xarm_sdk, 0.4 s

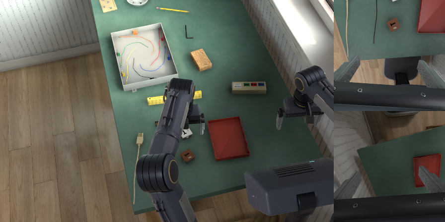R 445 -170 297, 0 0 -100, 0 100 0, 110. L 472 204 267, 0 0 -100, 0 -100 0, 110. Camera -395 233 1533, 60 1 -80, -6 -100 -6
right.set_servo_cartesian([445.4, -170.4, 296.6, 180.0, -0.1, -180.0])
right.set_gripper_position(850)
left.set_servo_cartesian([472.1, 203.5, 267.2, -180.0, 0.0, 0.0])
left.set_gripper_position(850)

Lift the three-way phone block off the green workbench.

right.set_servo_cartesian([449.9, -165.6, 292.0, 178.0, -0.6, -182.0])
left.set_servo_cartesian([471.7, 203.6, 267.6, -180.0, 0.0, 0.0])
